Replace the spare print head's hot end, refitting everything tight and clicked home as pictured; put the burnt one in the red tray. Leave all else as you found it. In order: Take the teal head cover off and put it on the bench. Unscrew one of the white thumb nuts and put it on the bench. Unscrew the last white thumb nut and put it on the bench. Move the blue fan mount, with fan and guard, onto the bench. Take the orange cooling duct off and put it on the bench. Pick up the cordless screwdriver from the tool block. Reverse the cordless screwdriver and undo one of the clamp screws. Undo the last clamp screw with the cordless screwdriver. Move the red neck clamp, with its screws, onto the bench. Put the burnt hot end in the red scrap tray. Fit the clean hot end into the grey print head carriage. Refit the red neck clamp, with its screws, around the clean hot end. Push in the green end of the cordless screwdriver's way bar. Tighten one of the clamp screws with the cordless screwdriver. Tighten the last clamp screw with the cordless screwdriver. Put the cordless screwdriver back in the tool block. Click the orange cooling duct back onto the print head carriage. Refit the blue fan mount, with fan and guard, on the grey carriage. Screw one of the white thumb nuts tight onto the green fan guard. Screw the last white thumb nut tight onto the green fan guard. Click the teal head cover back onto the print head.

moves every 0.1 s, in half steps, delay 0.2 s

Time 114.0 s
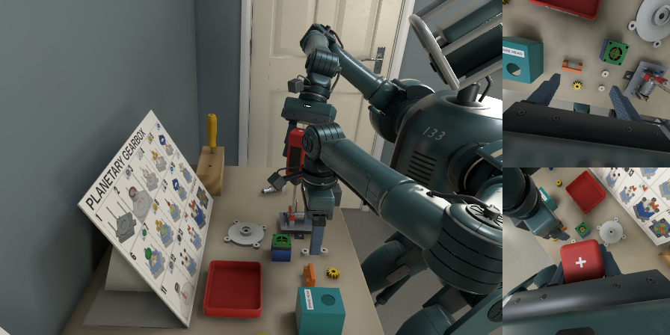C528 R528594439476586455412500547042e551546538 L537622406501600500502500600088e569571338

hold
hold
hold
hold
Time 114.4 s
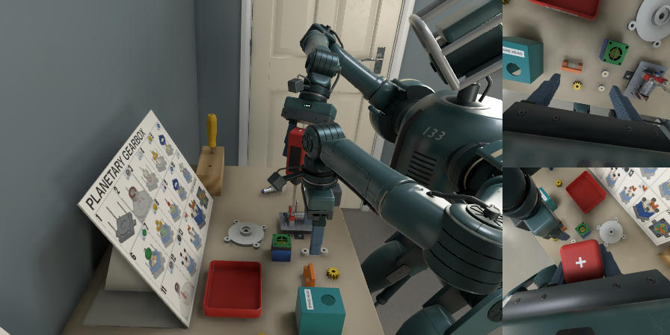C528 R528594439476586455412500547042e551546538 L537622406501600500502500600088e569571338

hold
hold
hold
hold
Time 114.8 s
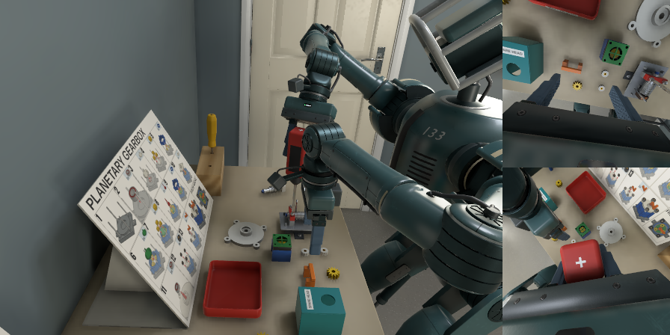C528 R528593439476586455412500547042e551545538 L537622406501600500502500600088e569571338

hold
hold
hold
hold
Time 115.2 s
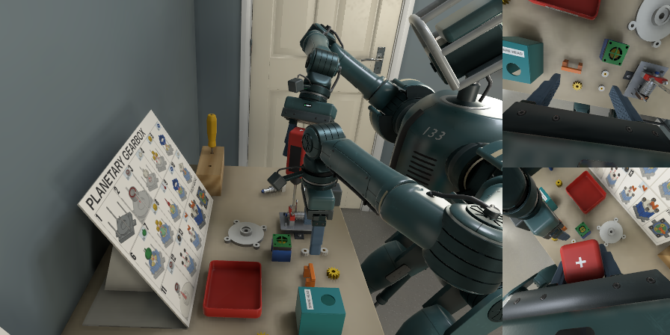C528 R528593439476586455412500547042e551546538 L537622406501600500502500600088e569571338

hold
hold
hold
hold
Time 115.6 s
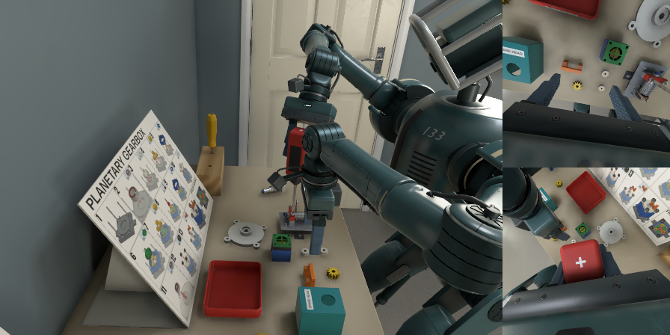C528 R528593439476586455412500547042e551546538 L537622406501600500502500600088e569571338

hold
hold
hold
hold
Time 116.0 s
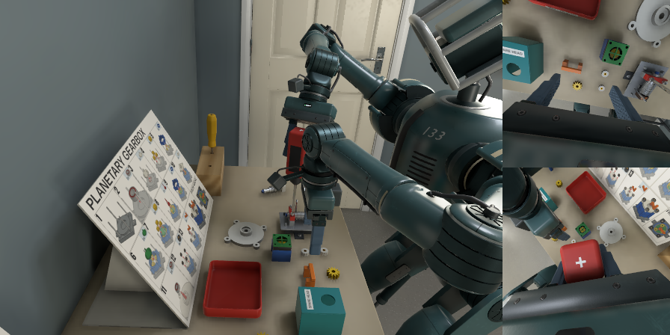C528 R528593439476586455412500547042e551546538 L537622406501600500502500600088e569571338

R500506500 L498502501500500500472
R498492501
R498468501 L500500500
R500442503
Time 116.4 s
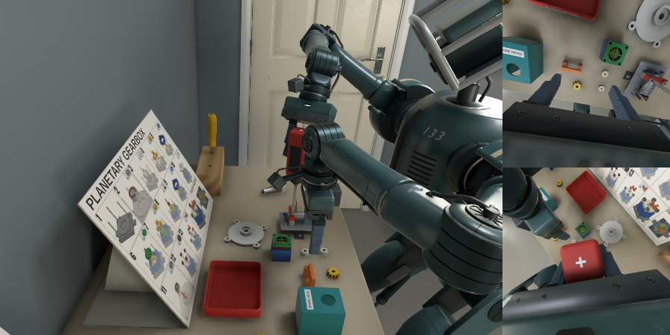C528 R528593439476586456412500547042e551546538 L537622406501600500502500600081e569571338

R500436513498504501500e521476506
R499442530500510500500
R498454559500516500500
R497466583500518500500
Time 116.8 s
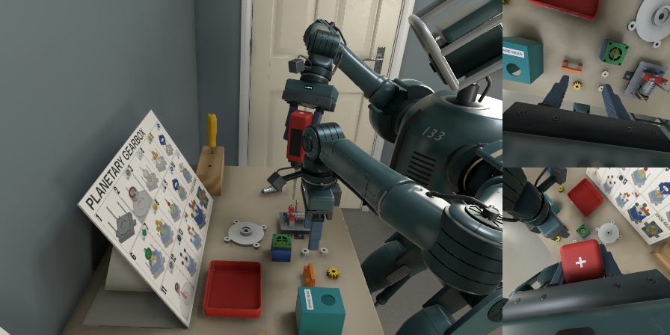C528 R528582441475586456413500549042e554543538 L537622406501600500502500600060e569571338

R496480598500522500500e545512572 L498492507
R496488600500524500500e549516571 L497484515
R496490600501526502500e549522568 L494480539
R496492600501528502500e549526561 L489482564
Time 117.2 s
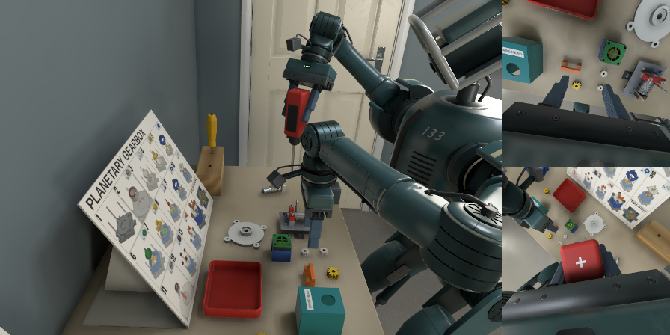C528 R527576460469586460421501561042e562543550 L537621407501600500502500600060e568570339

R494492602502528499500e548530557 L489488583
R495492603502528499500e548536554 L486494593
R497492602500528500500e546538548 L486502595500500503500
R497492602501528502500e546540545 L488510594
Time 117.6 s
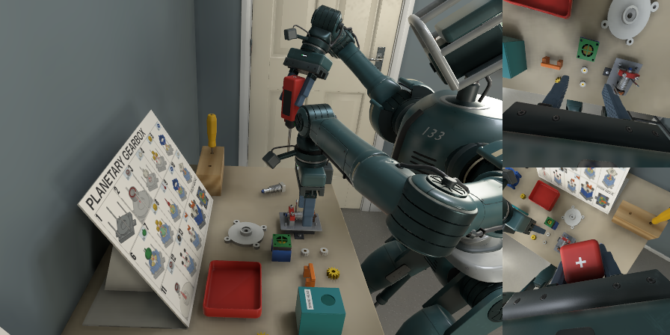C528 R527574482462586467435500576042e573549565 L535617422501600500502500600060e560567349

R497492602500528500500e542540538 L489520583
R496490598500526500500e540540532 L490532566
R497490589502520499500e531536524 L495544538
R498492578503516500500e527532519 L497550515
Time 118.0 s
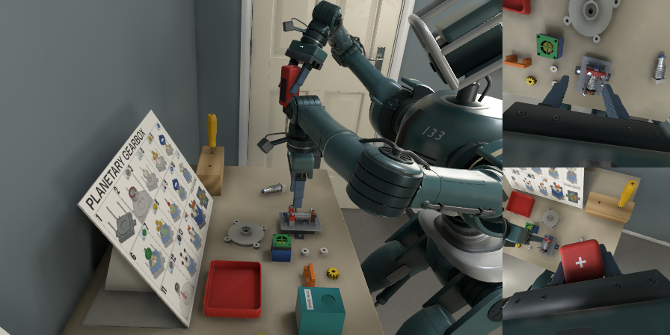C528 R527573504456586475452501588042e583558575 L532620442500600499502501600060e551566367

R499494561501512502500e523524515 L500550503
R497494547500510500500 L500546500
R497496534500506500500 L500532500
R500498521500504500500 L502520499
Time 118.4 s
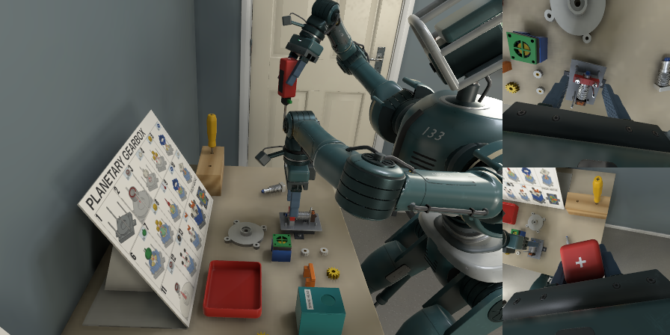C528 R527571520454586481462500593042e590566579 L532631445500600500501500600060e548571372

R501498510 L502508499
hold
R500498500
hold
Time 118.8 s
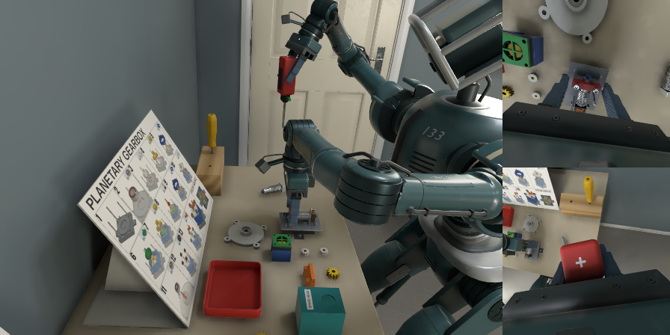C528 R526571524453587482465501594042e591568580 L532635445500600500501500600060e548573372

L500500500500500500482
hold
hold
hold
L500498500
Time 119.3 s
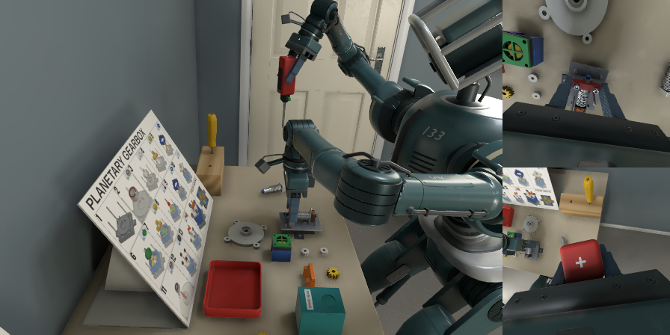C528 R526571524453587482465501594042e591568580 L532635445500600500501500600047e548573372

L500486500500500500493
L500472500500500500504
L500456500
L499444496
L498446478
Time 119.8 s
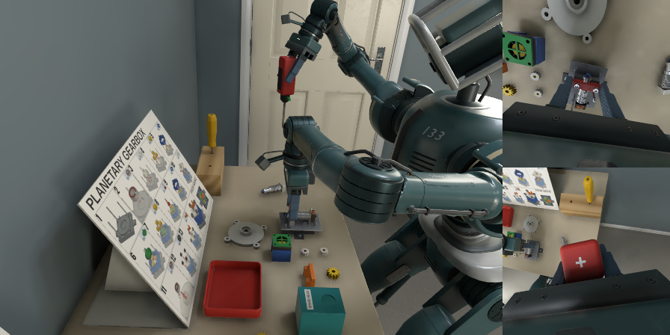C528 R526571524453587482465501594042e591568580 L532632445500600500501500600047e548572372

L494458458
L490472430
L487484404
L486492394e544502416
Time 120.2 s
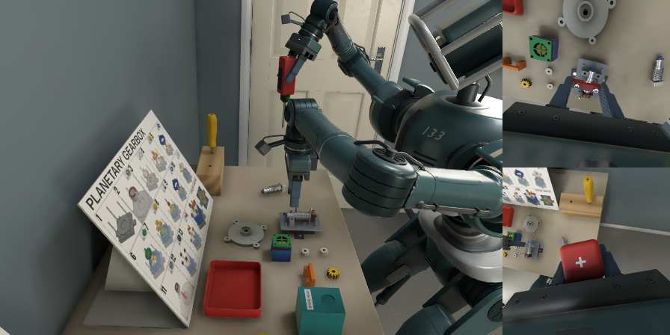C528 R526571524453587482465501594042e591568580 L531621441500600500501500600047e550567368

L486500394e547508422
L485512395499500498500e546516430
L486526399e547522435
L489548412e540528448
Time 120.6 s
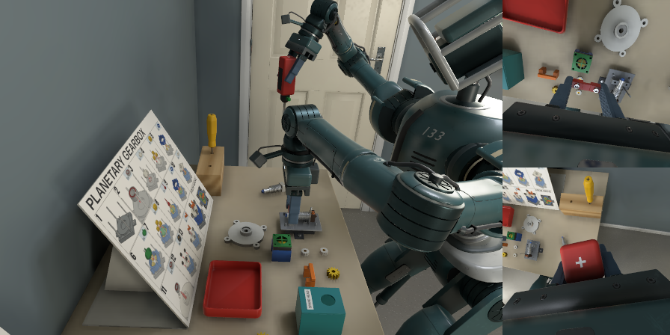C528 R526571524453587482465501594042e591568580 L527619418500600500502500600047e559568350

L492566431
L495570457
L498564478
L499556493
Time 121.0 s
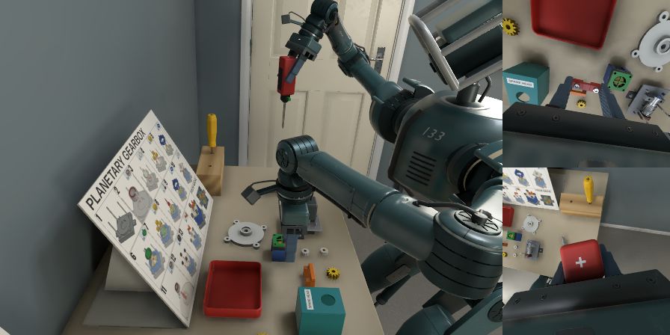C528 R526571524453587482465501594042e591568580 L525628399500600500502500600047e568574338

L500546500
L500532500
L500520500
L500510500
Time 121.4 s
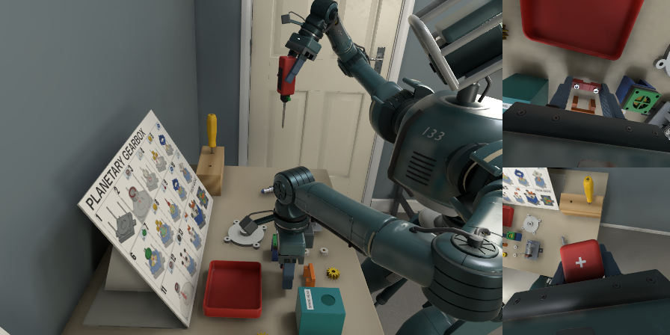C528 R526571524453587482465501594042e591568580 L524641397500600500501500600047e569580336

hold
hold
L500502500500500500513
hold
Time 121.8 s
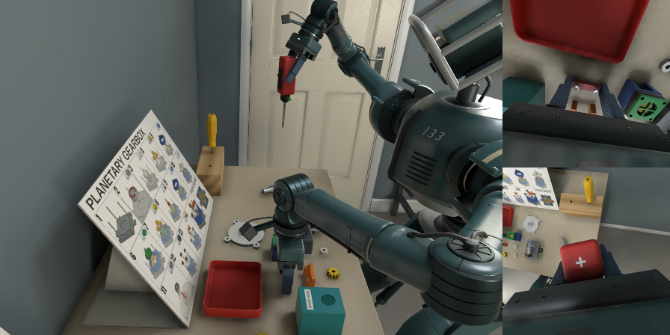C528 R526571524453587482465501594042e591568580 L524644397500600500501500600047e569581336

hold
hold
L500492500
L500480500
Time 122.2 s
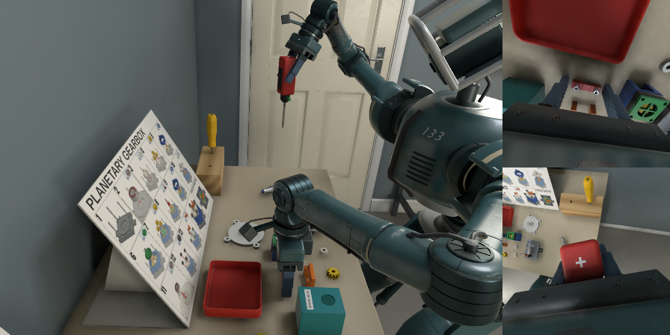C528 R526571524453587482465501594042e591568580 L524644397500600500501500600060e569581336

L503456503
L503430510
L506418526e492456515
L513418549
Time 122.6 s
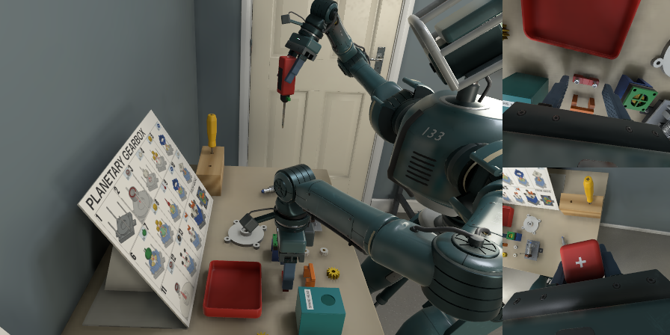C528 R526571524453587482465501594042e591568580 L524637397500600500501500600060e569579336

L520432570
L525454586
L527474597
L529490603
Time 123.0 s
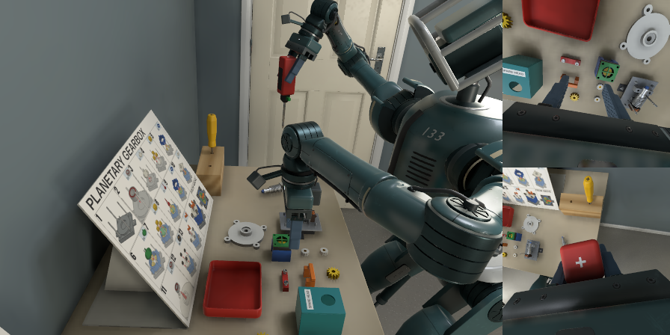C528 R526571524453587482465501594042e591568580 L528621409500600500502500600060e565571342

L528500602
L528506599e462486573
L526514587
L520524570
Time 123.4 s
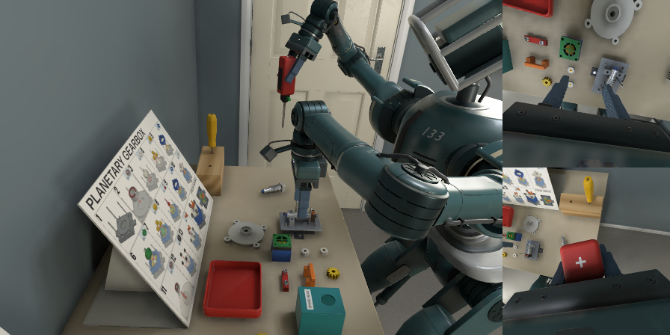C528 R526571524453587482465501594042e591568580 L534619431500600500502500600060e555567357

L512538545
L507550520
L502554506
L500554500
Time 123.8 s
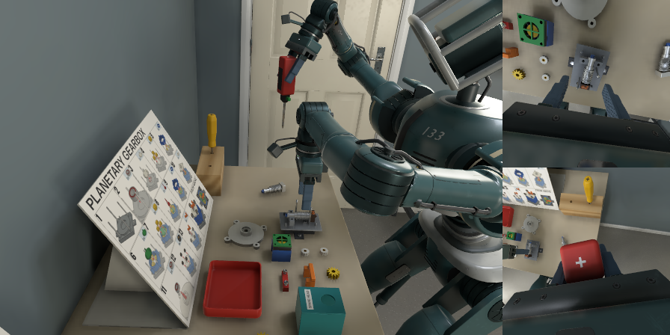C528 R526571524453587482465501594042e591568580 L538626445501600499501501600060e550567370

L502544499
L502530499
L500516500
hold
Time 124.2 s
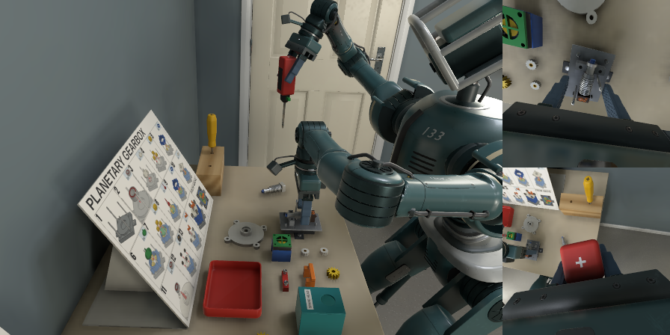C528 R526571524453587482465501594042e591568580 L539636445501600500502500600060e548573371

hold
hold
L499498498500500500460
L499500498500500500460
L500500500500500500460
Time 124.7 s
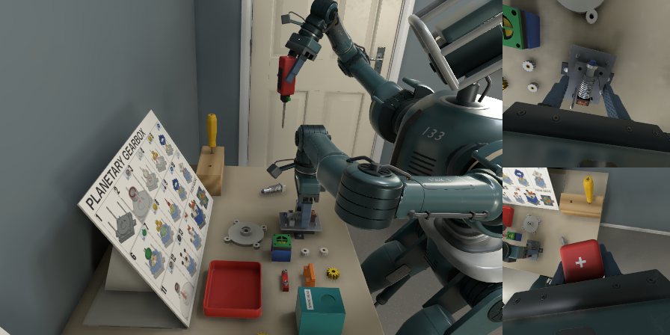C528 R526571524453587482465501594042e591568580 L539638445500600500502500600060e548574371

L500500500500500500466
hold
hold
hold
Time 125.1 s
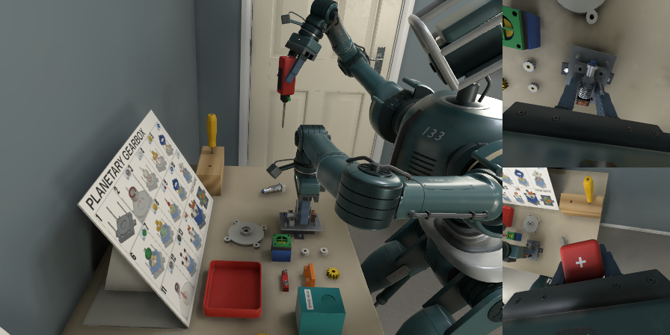C528 R526571524453587482465501594042e591568580 L539638445501600500502500600027e548574371

hold
L500492500
L500480500500500500492
L500464500
L500448500
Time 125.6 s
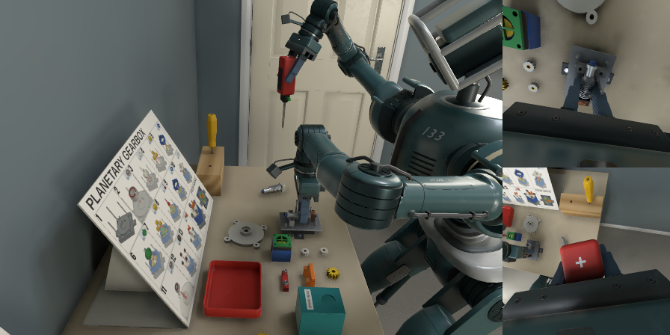C528 R526571524453587482465501594042e591568580 L538637445501600500502500600021e548574371

L497442497e509462498
L495444491500498500500e510464494
L482452473500492500500e513478478
L463462447500486500500
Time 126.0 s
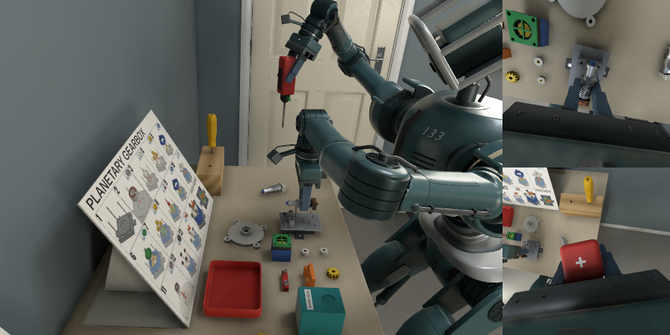C528 R526571524453587482465501594042e591568580 L538627445500600500502500600020e549568370

L448474426500482500500
L440484417500480500500
L439492415498478501500
L439496415498476501500
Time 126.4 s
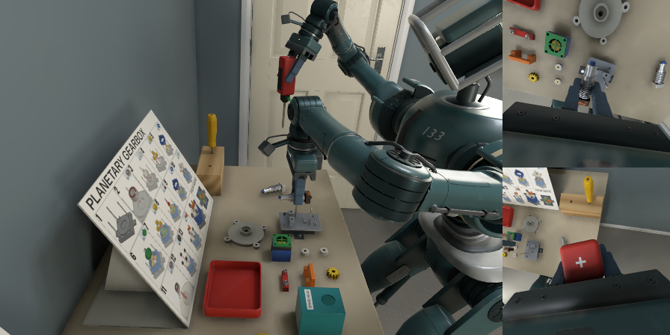C528 R526571524453587482465501594042e591568580 L531618434500600500492500600020e553565362

L439500412500474500500
L439504412500474500500
L439512412498474501500
L442520415498476501500
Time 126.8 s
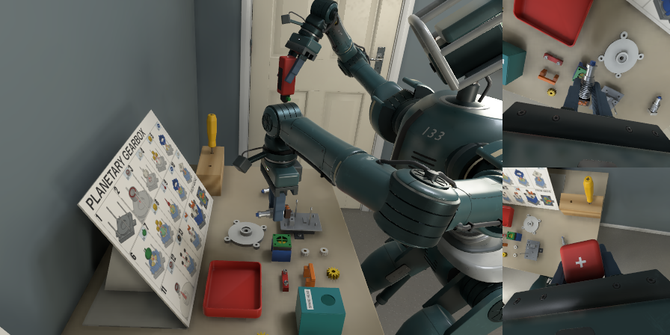C528 R526571524453587482465501594042e591568580 L517617416500600501474500597020e558568352

L446528423498478501500e507512486
L453540435498482501500e504512492
L466548453500486500500
L480548470500490500500
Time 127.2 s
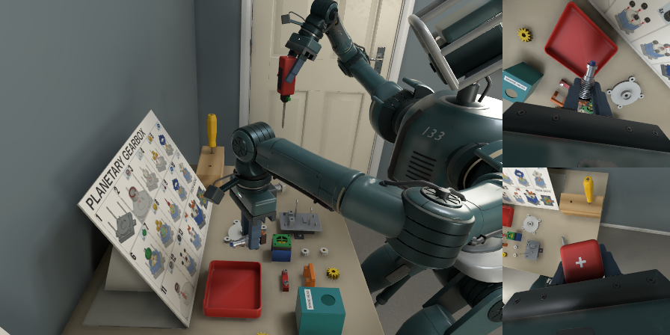C528 R526571524453587482465501594042e591568580 L504621397500600500457500590020e560571348

L490538485498494501500
L496528495498496501500
L500516500
hold
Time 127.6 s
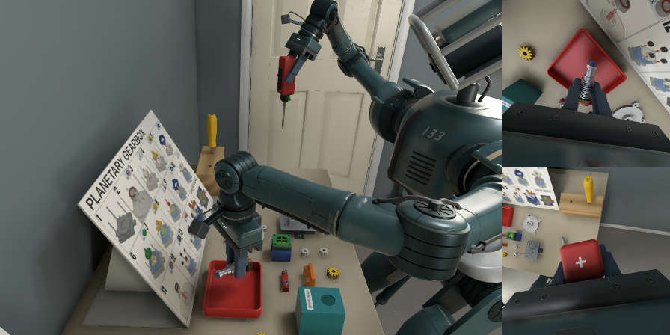C528 R526571524453587482465501594042e591568580 L498631390501600500449500586020e560575347

hold
hold
L501506502
L501516502
L501524502
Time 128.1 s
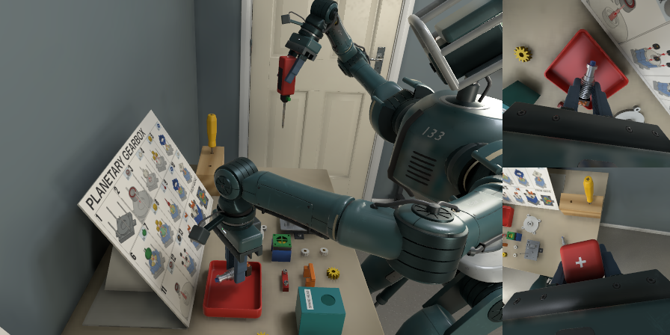C528 R526571524453587482465501594042e591568580 L498633390500600500449500586020e560576347

L500526500
L502528499
L500526500
L500518500
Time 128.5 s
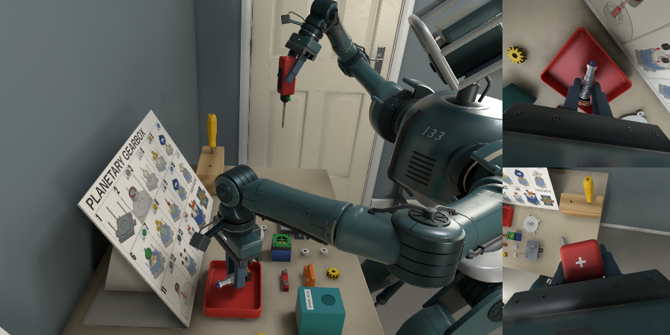C528 R526571524453587482465501594042e591568580 L498638390500600500449500586020e560578347

L500512500
hold
L500502500
hold
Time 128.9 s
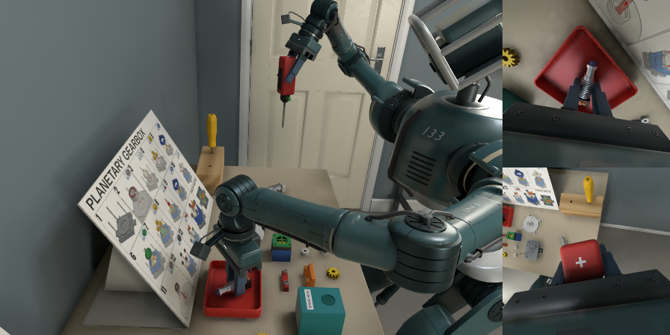C528 R526571524453587482465501594042e591568580 L498642390500600500449500586020e559580347

hold
L500500500501500502524
hold
hold
hold
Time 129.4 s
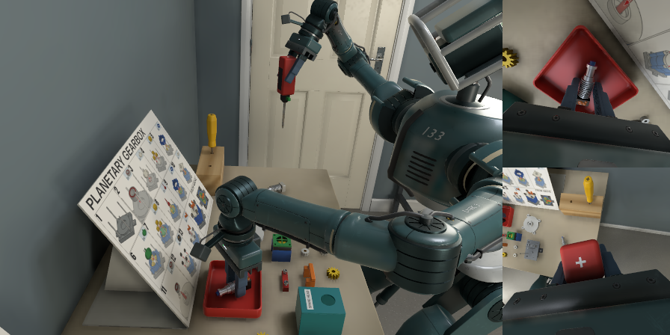C528 R526571524453587482465501594042e591568580 L498643390500600500449500586030e560580347

hold
hold
L500494500
L500482500
L501460502
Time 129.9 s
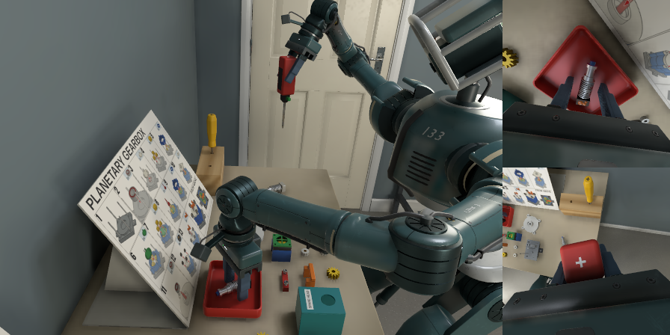C528 R526571524453587482465501594042e591568580 L498643390500600500449500586044e560580346

L502434506
L507422523
L513428552
L517440577499502498500
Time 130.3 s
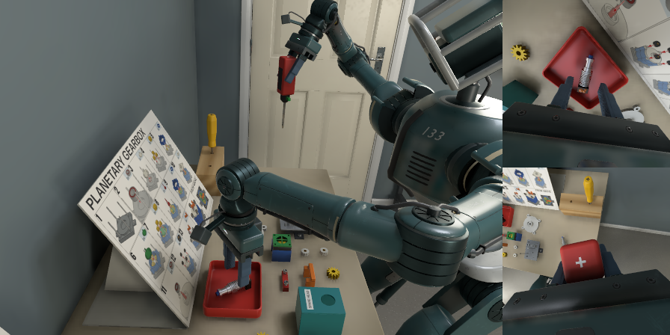C528 R526571524453587482465501594042e591568580 L499632391499600500448499586044e560577346

L523456590
L526470596500502500500e478478545
L524480600e476480552
L525488602502504499500e475482557
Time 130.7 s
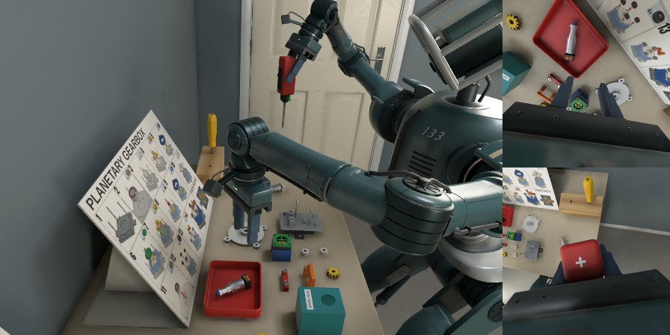C528 R526571524453587482465501594042e591568580 L503620408500600500449500586044e557570353

L525492602
L525494602500504500500
L525496602
L525500602501502502500
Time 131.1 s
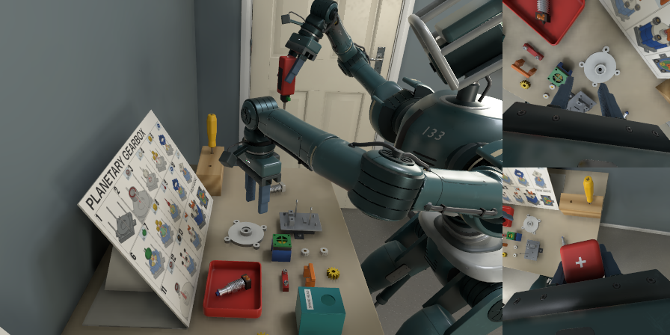C528 R526571524453587482465501594042e591568580 L509617431500600500452500587044e551566366

L525504602501504502500
L525506602
L525508602500502500500
L526514599500504500500
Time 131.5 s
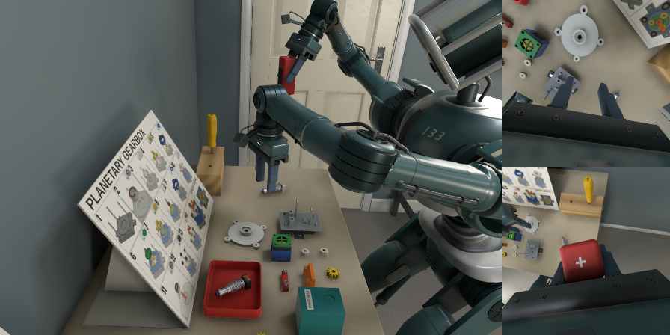C528 R526571524453587482465501594042e591568580 L515617453500600500454500589044e547565382

L526522599
L523528593503502500500
L520536580
L515542561501502502500
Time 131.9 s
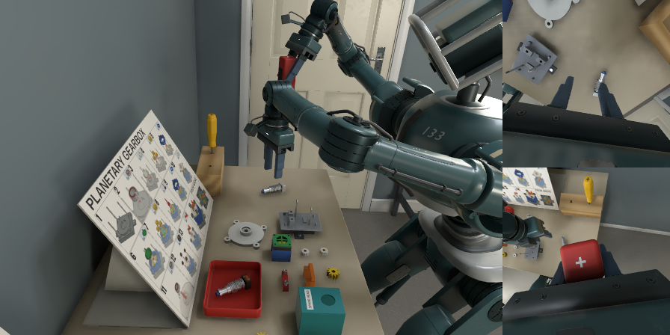C528 R526571524453587482465501594042e591568580 L521621475500600499456501590044e546567402

L509544539
L504536520
L502526509
L501514502
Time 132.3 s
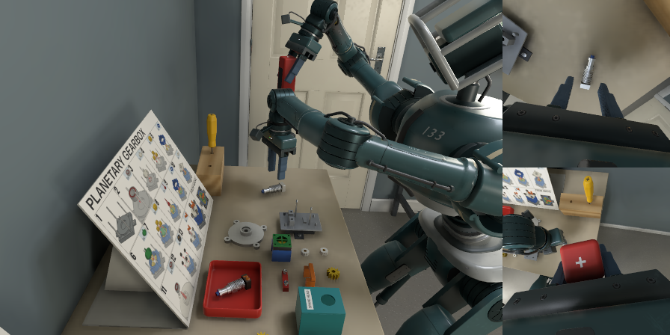C528 R526571524453587482465501594042e591568580 L524630487500600500456500590044e548572415

L502506499
hold
hold
hold
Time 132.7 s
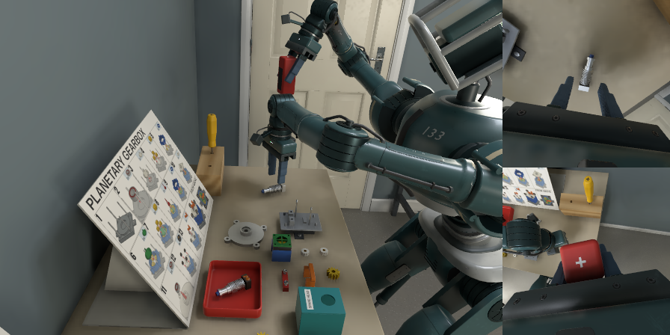C528 R526571524453587482465501594042e591568580 L524633487500600500456500590044e548574416

L497512500500502500495
L497526500
L499538498500500500500
L500544500
L500536500
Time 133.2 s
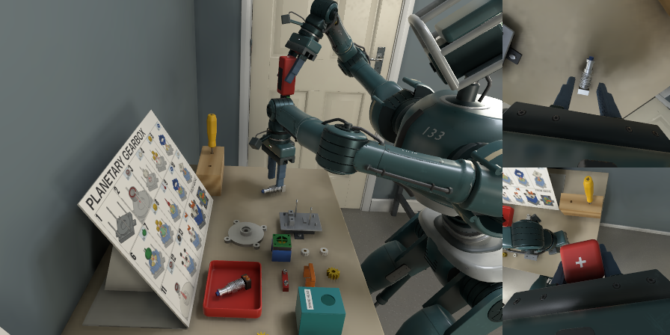C528 R526571524453587482465501594042e591568580 L524637487500600500457500590039e548576416

L500522500
hold
L500502500
L500500500
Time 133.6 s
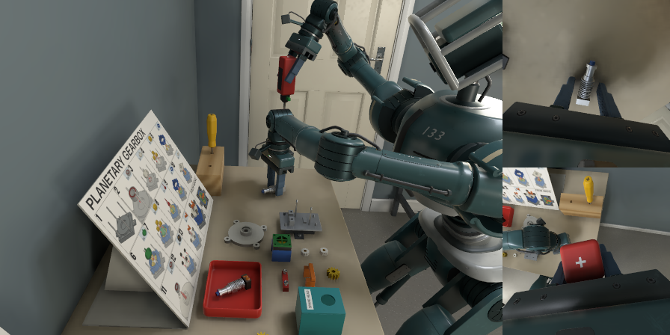C528 R526571524453587482465501594042e591568580 L524644487500600500457500590039e547580416

hold
L500500500500500500475
hold
hold
hold
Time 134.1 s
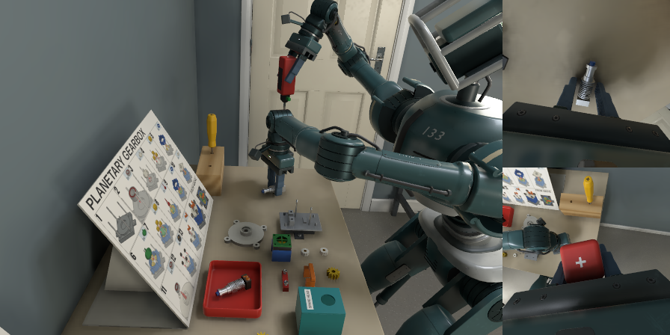C528 R526571524453587482465501594042e591568580 L524644487500600500457500590029e547580416

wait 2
L502498499500500500492
L500486500
L499472498
L500450497500504500500
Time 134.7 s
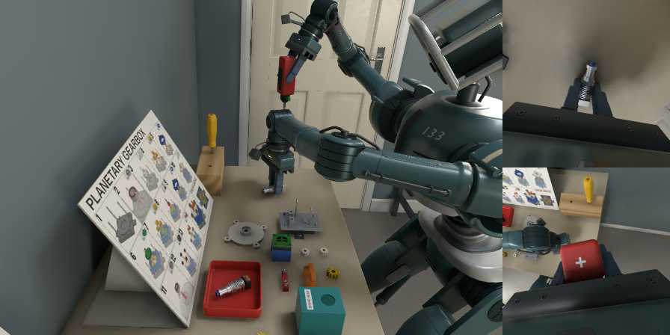C528 R526571524453587482465501594042e591568580 L524644487500600500457500590020e547580416

L504430492500508500500
L509418477500514500500
L516414460499520498500e500448456
L523428437499524498500e497452432
